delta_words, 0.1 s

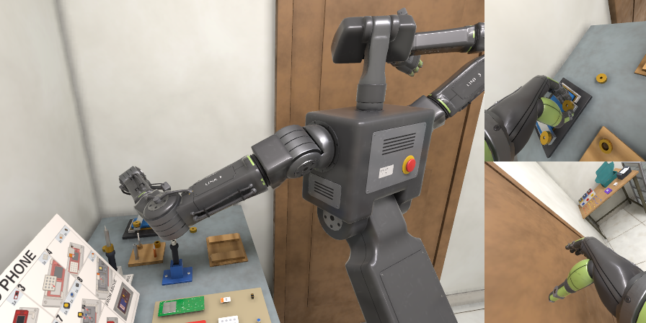R 548 -8 1073, 7 14 99, 97 20 -10, 96, tips 15 -12 123, 21 106 124, 4 106 125, -13 107 122, -28 104 102. L -302 517 915, 0 100 -1, -27 -1 -96, 18, tips 16 -30 124, 24 -63 125, 6 -64 125, -10 -41 57, -22 -41 51. Base. Camera 578, -1 32 95, 100 2 0

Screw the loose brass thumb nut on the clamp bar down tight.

R right 0 tipaway 0 L down 1 away 1 cw 26 close 15t500489497i499506498m500506498r500499499l500500501 B500500500
